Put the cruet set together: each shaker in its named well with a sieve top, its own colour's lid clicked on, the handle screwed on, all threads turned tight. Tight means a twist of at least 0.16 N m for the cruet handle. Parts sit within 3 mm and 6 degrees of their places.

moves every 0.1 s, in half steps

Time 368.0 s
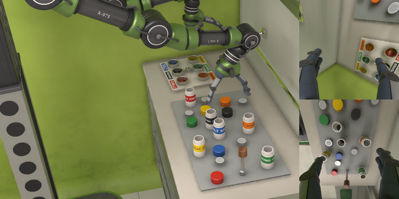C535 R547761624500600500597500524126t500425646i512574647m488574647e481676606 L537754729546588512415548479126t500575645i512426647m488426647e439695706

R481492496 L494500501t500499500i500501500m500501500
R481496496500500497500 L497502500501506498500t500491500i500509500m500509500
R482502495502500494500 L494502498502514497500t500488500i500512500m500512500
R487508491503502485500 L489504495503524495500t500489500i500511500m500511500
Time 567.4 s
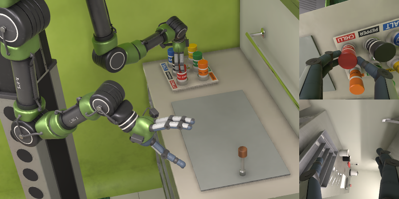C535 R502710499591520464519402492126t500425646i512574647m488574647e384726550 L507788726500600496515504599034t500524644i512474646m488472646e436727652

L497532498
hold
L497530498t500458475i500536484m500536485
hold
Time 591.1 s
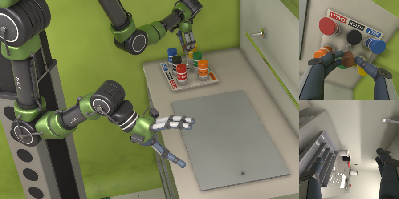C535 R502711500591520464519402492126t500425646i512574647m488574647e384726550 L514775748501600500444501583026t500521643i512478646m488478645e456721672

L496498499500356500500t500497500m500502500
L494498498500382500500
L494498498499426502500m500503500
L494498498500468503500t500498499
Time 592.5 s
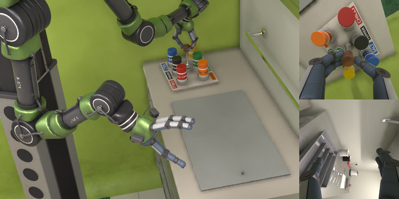C535 R502710500591520464519402492126t500425646i512574647m488574647e384726550 L514775748500600500415500552020t500517642i512480646m488481645e463717678

L497498498500638500500
L497498498500642500500
L495498497503644500500
L495498497503644500500
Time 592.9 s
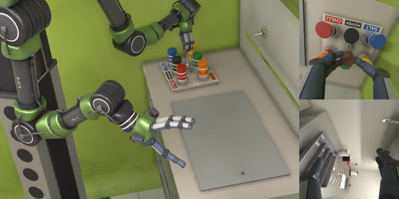C535 R502710500591520464519402492126t500425646i512574647m488574647e384726550 L515775749500600498478502598020t500518642i512480646m488481645e453722670

L495498497503634500500t500470483i500527488m500526488
L494498498503598500500t500489496i500510497m500509497
L492498497504546498500t500501500i500499500m500499500
L492498497501474498500t500501500i500498500m500498500
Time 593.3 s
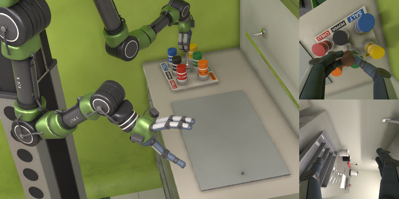C535 R502710500591520464519402492126t500425646i512574647m488574647e384726550 L515775748500600500538500592023t500520643i512479646m488480646e447724666

L491500499500416500500
L494500498498376499500t500499499
L496500499500360500500t500498499
L497498500503356500500
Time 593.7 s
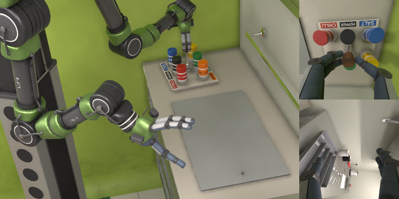C535 R502710500591520464519402492126t500425646i512574647m488574647e384726550 L514775748500600499482501598027t500522643i512478646m488478646e452722669

L497498500502356501500t500497499
L496498499502356501500m500502500
L494498498502364501500t500506503i500502501m500498501
L494498498500404503500t500498501i500505499m500504499
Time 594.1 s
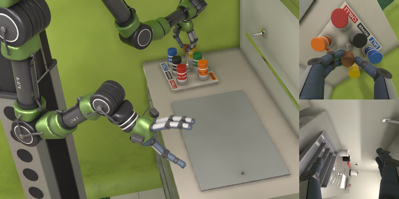C535 R502711500591520464519402492126t500425646i512574647m488574647e384726550 L514775748501600500415501553027t500521643i512477646m488477646e462717678

L494498498499458502500t500480492i500519493m500519493
L496498499499530502500t500463479i500531485m500531486
L496498499498588499500t500462475i500534482m500533483
L498498499500624500500i500536482m500534483
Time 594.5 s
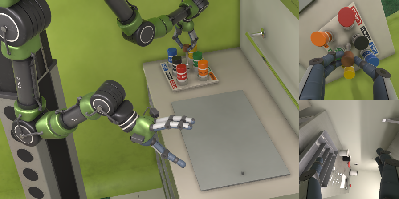C535 R502710500591520464519402492126t500425646i512574647m488574647e384726550 L514775748500600499414500552020t500518642i512480645m488480645e463717678

L498496499501638498500t500463476
L497496498503642500500i500535482
L497496498503644500500
L497496498503644500500
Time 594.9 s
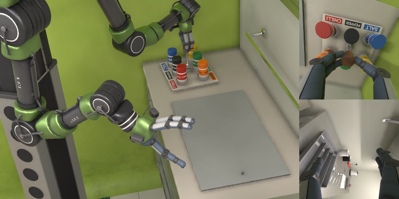C535 R502710500591520464519402492126t500425646i512574647m488574647e384726550 L515775748500600499478501598020t500518642i512481645m488481645e453722669

L495496497503634500500t500471484i500527488m500526489
L494496498503598500500t500489496i500510497m500509497
L494496498503546500500t500501500i500499500m500499500
L494496498501474498500t500501500i500498500m500498500
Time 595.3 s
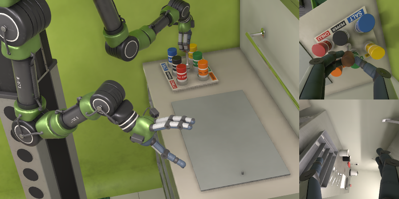C535 R502710500591520464519402492126t500425646i512574647m488574647e384726550 L515775748499600500538500592023t500520643i512480646m488480645e447724666

L494498498500420497500m500499500
L496500499501406498500
L496502499501422498500
L497500500502442501500t500498499
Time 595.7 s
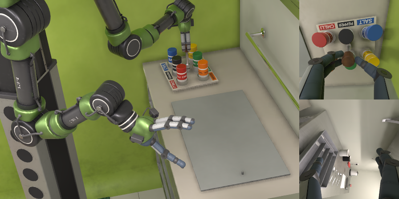C535 R502710500591520464519402492126t500425646i512574647m488574647e384726550 L514775748500600500495500600026t500521643i512479646m488477646e451723668

L496500499500450500500m500502499
L496498499500452500500t500498499
L496498499500448500500
L495500497500422500500i500501500m500503499
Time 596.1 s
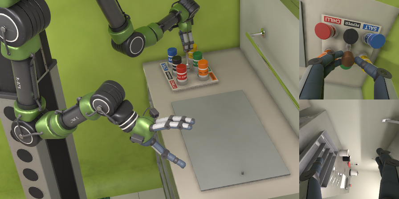C535 R502710500591520464519402492126t500425646i512574647m488574647e384726550 L514775748500600500467500594025t500520642i512478646m488477645e454722670

L497500498500392500500
L495500497500368500500
L496498499500368500500m500504500
L494498498499404502500
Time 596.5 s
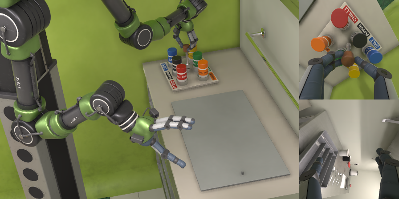C535 R502711500591520464519402492126t500425646i512574647m488574647e384726550 L514775748501600500415501553025t500520642i512478646m488478645e462717677

L494498498499448502500
Lt500498500m500503499
Li500502499
hold
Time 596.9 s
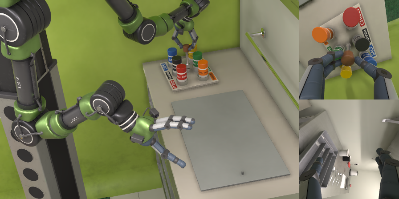C535 R502710500591520464519402492126t500425646i512574647m488574647e384726550 L514775748500600500405500532025t500520643i512478646m488479646e465715681

hold
Lt500489497i500513496m500512496
L497498498500510500500t500476490i500523492m500522492
L497500498500548500500t500473487i500526490m500525490
L497500498501592498500t500472486i500526489m500525490
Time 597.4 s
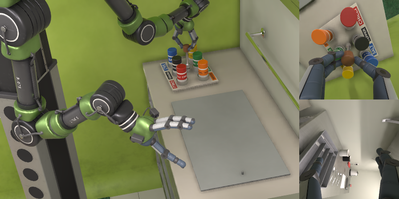C535 R502710500591520464519402492126t500425646i512574647m488574647e384726550 L514775748500600499411500545021t500518642i512480646m488481645e464715680

L497498498501624498500t500472485i500527489m500526490
L497498498501638498500t500469483i500528487m500527488
L497500498502642501500t500466479i500532485m500531485
L497500498502642501500t500462475i500534482m500534482
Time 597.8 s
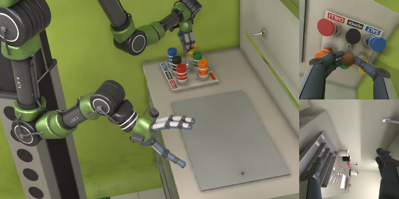C535 R502710500591520464519402492126t500425646i512574647m488574647e384726550 L515775748500600499468501595020t500518642i512480646m488481645e455721671

L495498497503642500500m500534483
L494498498501634498500t500470483i500527488m500526488
L494498498503598500500t500489496i500509497m500509497
L494498498503546500500t500501500i500499500m500499500
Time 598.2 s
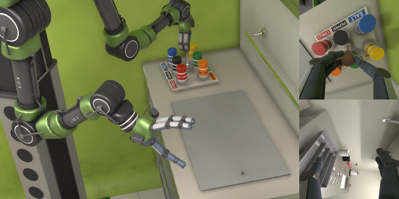C535 R502710500591520464519402492126t500425646i512574647m488574647e384726550 L515775748499600500537501593022t500519643i512480646m488481646e448724666

L492498497501474498500t500502500i500498500m500498500
L491500499498414499500
L493500500498376499500
L496500499500360500500
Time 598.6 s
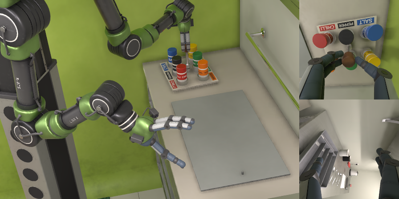C535 R502710500591520464519402492126t500425646i512574647m488574647e384726550 L514775748500600498492502600027t500522643i512478646m488478646e450723668

L497500500502358501500t500498499
L498498499502356501500
L496498499502356501500
L496496499502364501500t500506503i500502501m500499501
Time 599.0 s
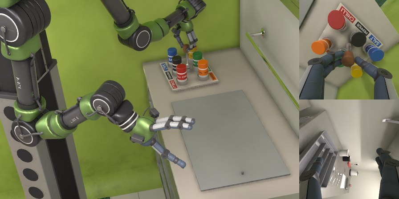C535 R502711500591520464519402492126t500425646i512574647m488574647e384726550 L514775748501600500421501561026t500521642i512478646m488478646e460719675

L494498498500404503500t500497501i500506499m500505499
L494498498499458502500t500479492i500520493m500520493
L497500498500530500500t500462478i500532484m500532485
L496500499498586499500t500463475i500535482m500534483
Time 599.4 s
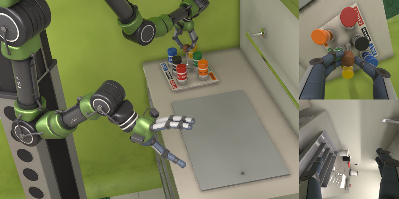C535 R502711500591520464519402492126t500425646i512574647m488574647e384726550 L514775748500600500411500545020t500518642i512480646m488481645e464715680

L497498500500624500500t500462475i500536481m500535482
L498498499500638500500t500467480i500532484m500531485
L498498499502642501500t500470484i500530487m500528488
L497498498503644500500t500466480i500533484m500532485
